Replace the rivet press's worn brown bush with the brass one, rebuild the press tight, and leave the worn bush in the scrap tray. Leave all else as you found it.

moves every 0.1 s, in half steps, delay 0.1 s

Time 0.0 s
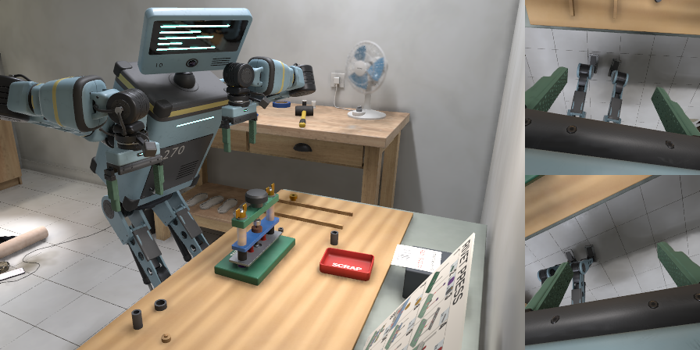C519 R430596483500600500439500420110e355540503 L484591577500600501439500421110e535548634

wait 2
R498500499
R494500498501502498500
R490500497502506499500
R488500497502508499500
R486500496503508497500e484508504
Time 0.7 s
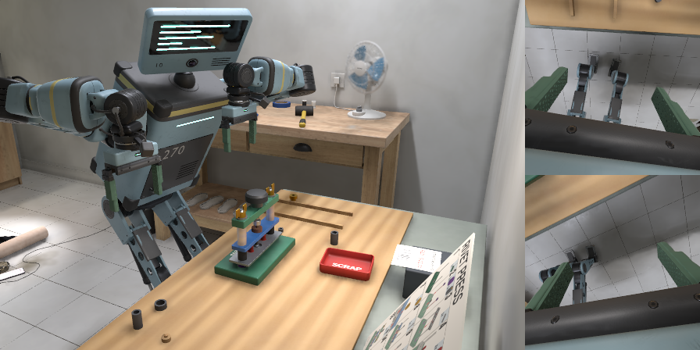C519 R429596482501600501438501422110e354541503 L484591577500600501439500421110e535548634

R484502498503510497500e480512505
R482502497503512495500e481518503
R482504497505512495500e477524502
R482506497505512495500e477526502
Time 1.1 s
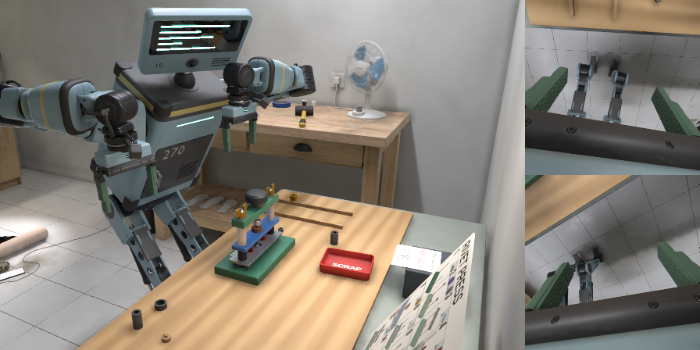C519 R425597482504600503432505427110e350544504 L484591577500600501439500421110e535548634

R482508499508512494500e477532502
R485510502510514494500e477536502
R488512505510514492500e479540501
R492512508510512492500e482542499
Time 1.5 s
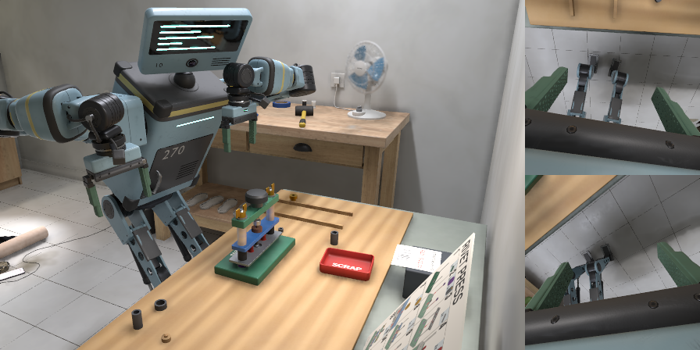C519 R422598482509599509426513434110e345551505 L484591577500600501439500421110e535548634

R495514509510510492500e486544498
R501516511512510493500e493544496
R509516515514508493500e498548493
R514516518514506493500e505554489
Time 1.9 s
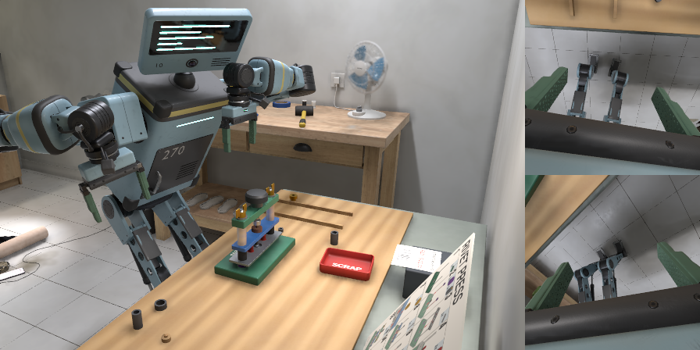C519 R421601484516597516421523443110e342561504 L484591577500600501439500421110e535548634

R521516522512504493500e510552486
R527512524512502495500e516552486
R532510527512500495500e527550482
R540506529512498495500e536542481
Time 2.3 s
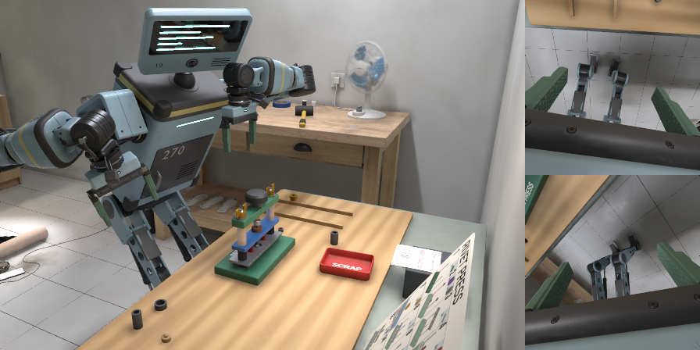C519 R425604489522594525421532448110e344573502 L484591577500600501439500421110e535548634

R543502532511494497500e541538480
R547496533507492498500e547534479
R548494536504492499500e549526480
R550490538504490499500e555518480
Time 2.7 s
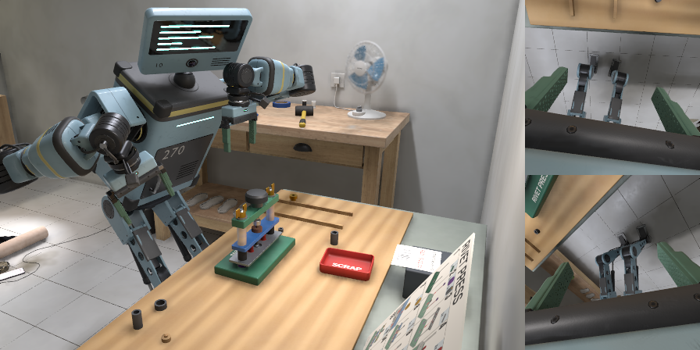C519 R435605495523592532424538447110e353582497 L484591577500600501439500421110e535548634

R550486538502490501500e557510480
R548482538499488502500e561502481
R545478539497488503500e565494482
R544476539495488505500e564490484
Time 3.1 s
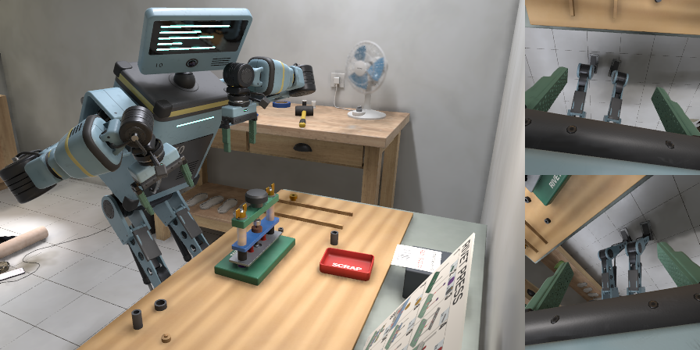C519 R446602504520591535428538442110e366584493 L484591577500600501439500421110e535548634

R540476537493488504500e561482487
R536474536490488506500e561476489
R532474535488490505500e558472493
R529474532486490505500e553468495
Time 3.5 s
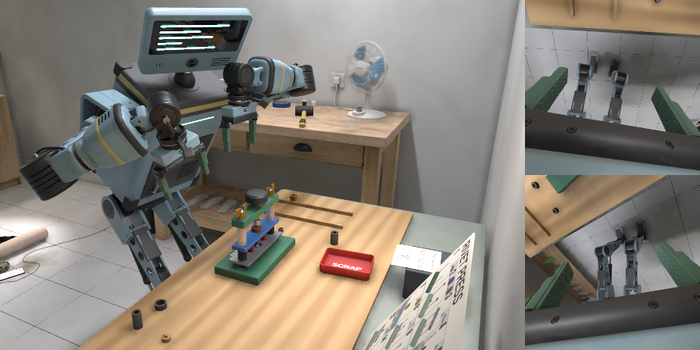C519 R455596512513594531432531433110e380580489 L484591577500600501439500421110e535548634

R525474530484492504500e546462498
R522476527484494506500e546464500
R518476526484494506500e541460503
R517478523486494505500e536464503
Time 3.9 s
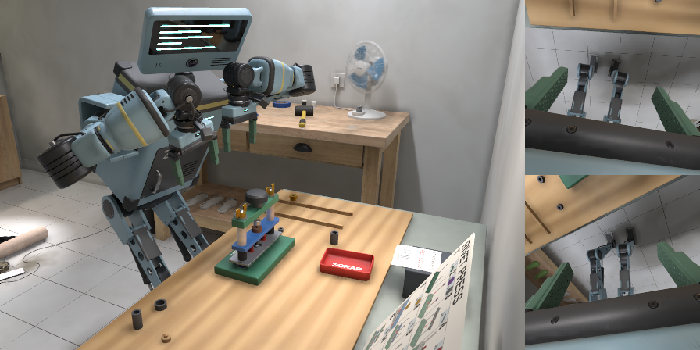C519 R461591519507598521436520426110e391572489 L484591577500600501439500421110e535548634

R514480518486496505500e532466504
R510482515486496505500e530468506 Le500502500
R509480515487496503500e523466506 Le498496499
R505486512489498503500e517470507
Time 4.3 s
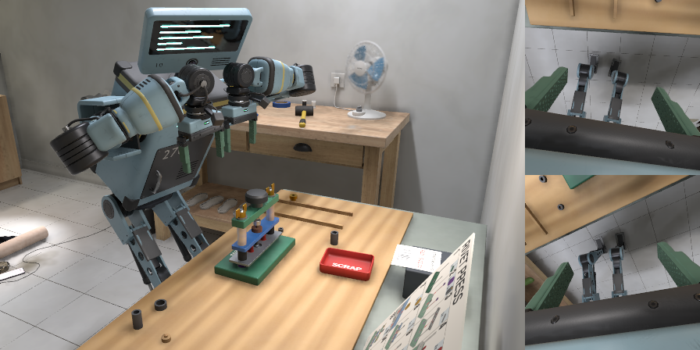C519 R464586523502599510438509422110e398564490 L484591577500600501439500421110e535548634

R504488507489500501500
R504490507491500502500
R503494505
R503496503498498501500
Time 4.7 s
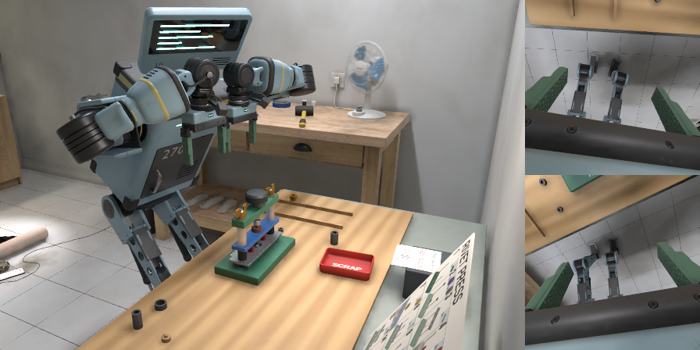C519 R465583525500600502438501421110e402559491 L484591577500600501439500421110e535547634

R501498502e501490502
R500498500498500499500
hold
R500500500
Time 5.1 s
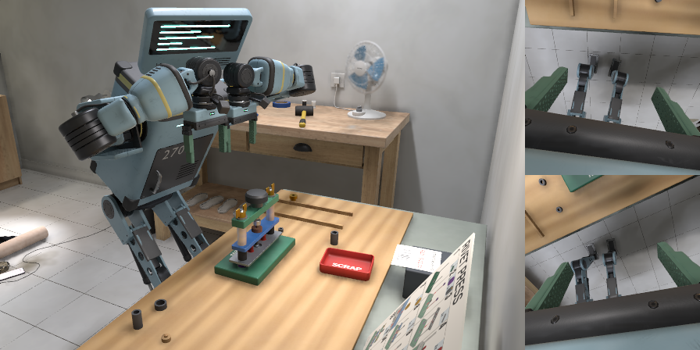C519 R465583526500600500439500421110e403558491 L484591577500600501439500421110e535548634

hold
R503502503500502500460 L505500497500502500460
R506504508500504500460e504496501 L513498489500504500460
R514506516500506500460e509486505 L529494477500506500460
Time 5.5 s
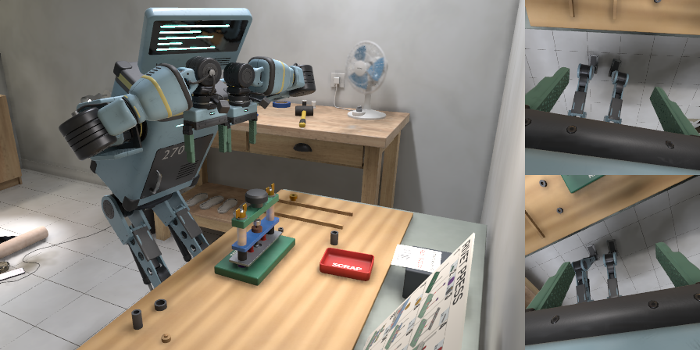C519 R466583526500600500438500421099e403558492 L485591577500600501438500422099e535548634

R524510525500512500460e516476509 L548488461500512500460
R532514533502516501467e524470512 L559486449500516500467
R534514536500518500500e531474515 L564486445498516499500
R529514531500514500500e532486513 L556488453498514499500
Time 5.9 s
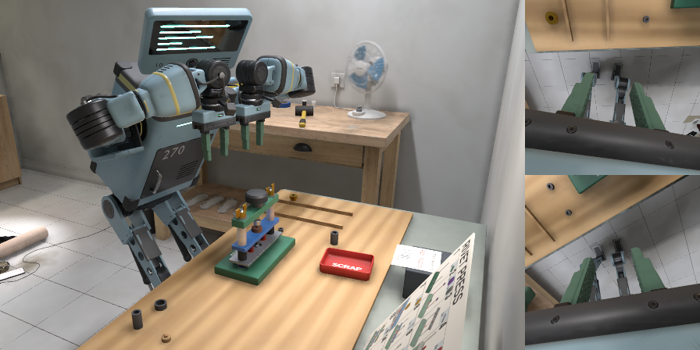C519 R471585532500600500431500428044e407553493 L495589567499600501431500428044e535549633

R520508520501510498500 L537490469499510498500e489482493
R510504511501506498500 L520494480499506498500e490474499
R503502505 L508498492
hold
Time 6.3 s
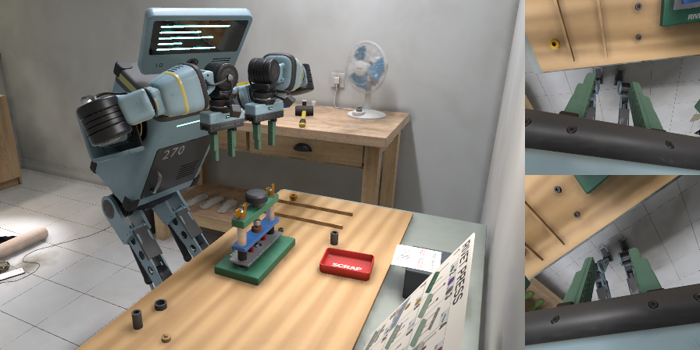C519 R475587536500600500426500433044e412551495 L503587561500600500426500433044e533546631

hold
hold
hold
B501497502
B502493504
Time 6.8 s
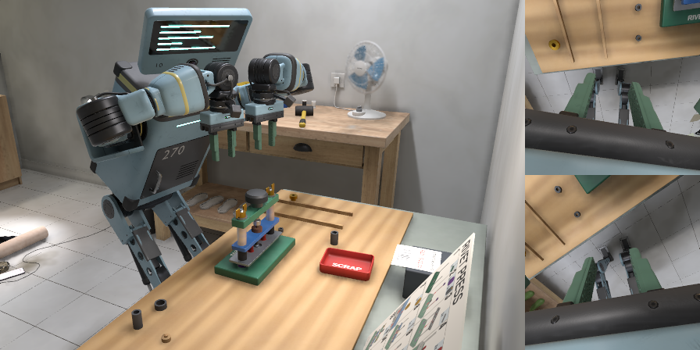C519 R475587536500600500426500432044e412551495 L503587561500600500426500432044e533546631

L499500498 B503489506
B505485508
B506482511
B507479513
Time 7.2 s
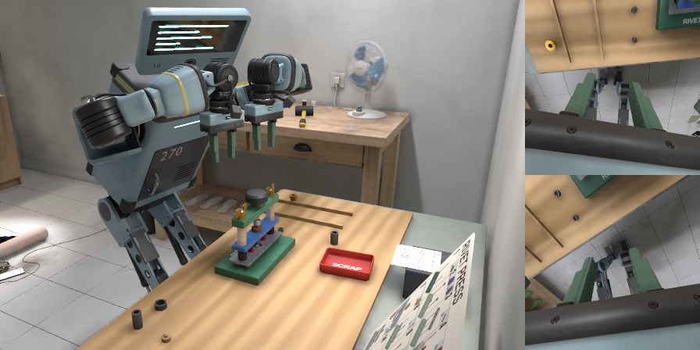C519 R475587532500600500428500431044e412551491 L502587558500600500428500431044e531546629

B508476514
B508473515
B509470517
R500500500 B510468519
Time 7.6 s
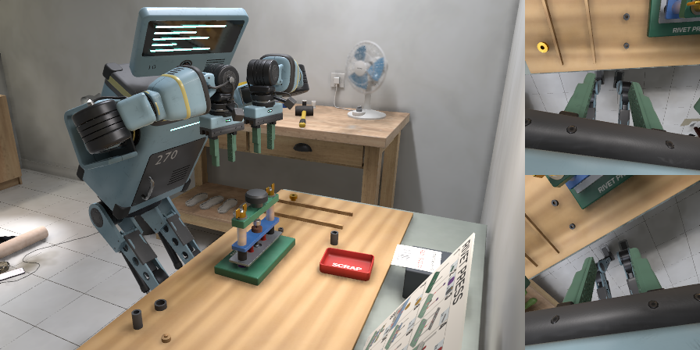C519 R476587524500600500431500428044e415551481 L502587551500600500431500428044e528546624

B511466520
B512465520
B512464521
B512463522
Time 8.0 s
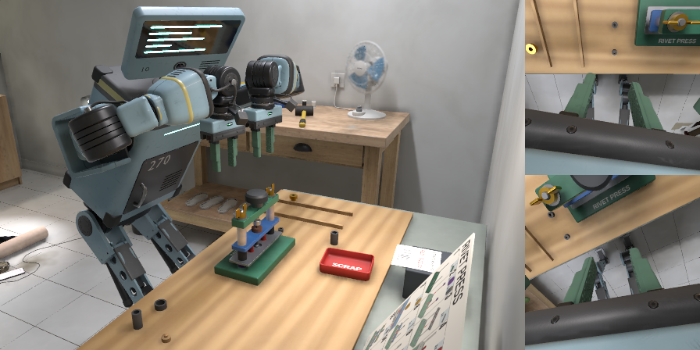C519 R477587513500600500436500424044e419551466 L502587541500600500436500424044e523546616

B512462522
B512462521
B512463521
B512464521
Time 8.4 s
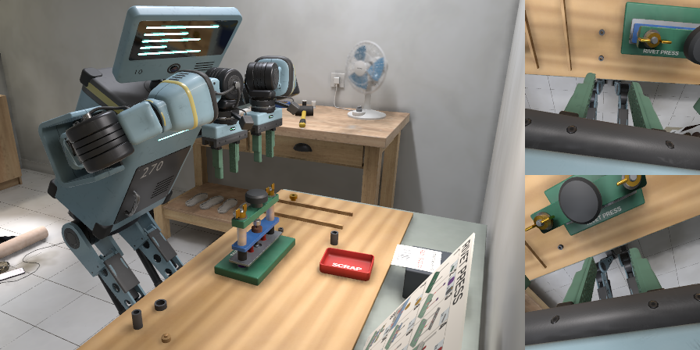C519 R479587501500600500441500419044e425551451 L502587531500600500441500419044e518546607

B511465521
B511467520
B510468519
B510470517
